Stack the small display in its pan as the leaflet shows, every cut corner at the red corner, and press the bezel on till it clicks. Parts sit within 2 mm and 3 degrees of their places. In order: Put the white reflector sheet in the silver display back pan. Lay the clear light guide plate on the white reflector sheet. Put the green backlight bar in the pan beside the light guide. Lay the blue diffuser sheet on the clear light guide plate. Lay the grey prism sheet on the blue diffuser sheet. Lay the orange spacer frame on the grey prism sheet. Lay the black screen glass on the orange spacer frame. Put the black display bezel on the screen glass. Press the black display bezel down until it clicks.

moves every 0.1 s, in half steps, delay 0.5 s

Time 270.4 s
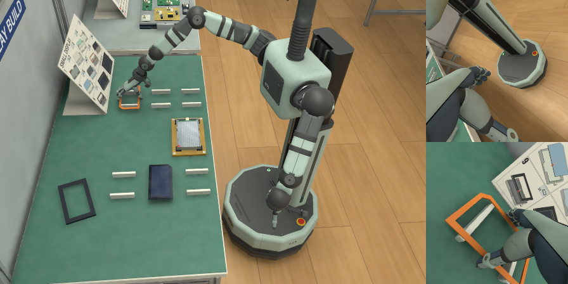C546 R420796599512599501401512491081t510507607i518608592m503607595r489607591e493701617 L565784437498599485484485402081t512527593i518394593m503393595r490393591e581678461

Rt490505499
Rt493506499
R502496501
R502490501i500499501
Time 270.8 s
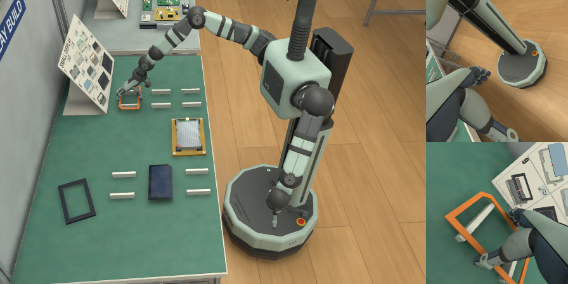C546 R420796599512599501401512491081t516507606i518607592m503607595r489607591e493701616 L565784437498599485484485402081t512527593i518394593m503393595r490393591e581678461

R502480501
R502470501
R502466501
R502476501
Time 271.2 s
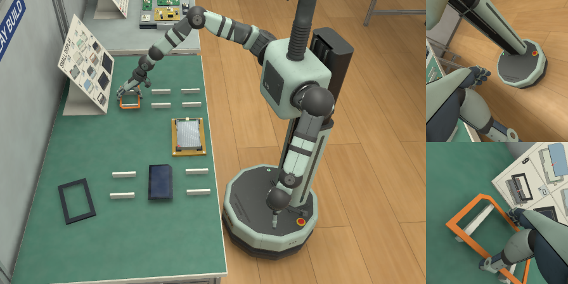C546 R420796599512599501401512491081t504508605i518607592m503607595r489608590e493701617 L565784437498599485484485402081t512527593i518394593m503393595r490393591e581678461

hold
hold
hold
R500494502
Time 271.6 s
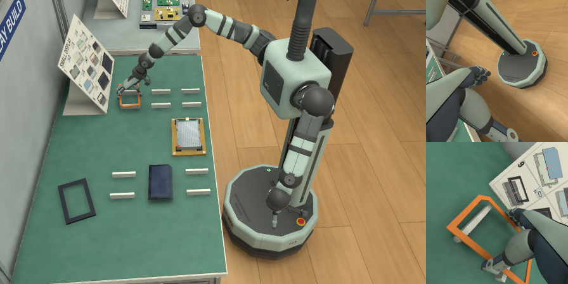C546 R420792599512599501401512491081t502509605i518607592m503607595r489608590e494697617 L565784437498599485484485402081t512527593i518394593m503393595r490393591e581678461

R504490499
R516490490
R530496478
R547498466498502500500
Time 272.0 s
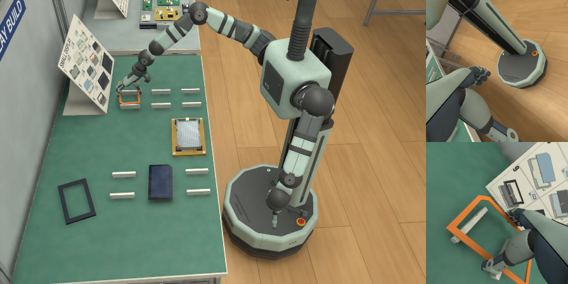C546 R420790599512599501401512491081t502508605i518607592m503607595r489608590e494697617 L565784437498599485484485402081t512527593i518394593m503393595r490393591e581678461

R561500454
R571498445500502500500e513474484
R578498439500502500500e513474478
R580498439500504500500
